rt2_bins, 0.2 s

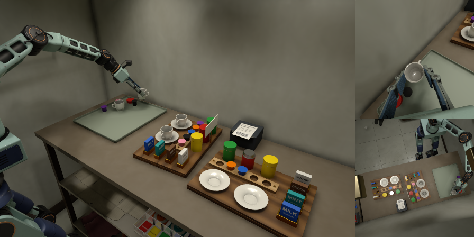R 809 75 893, 52 -38 -76, -59 -81 0, 54. Base. Camera -112 -863 1424, 71 51 -49, 58 -81 -1

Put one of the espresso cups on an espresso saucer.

0 124 119 162 129 129 127 161 128 128 128
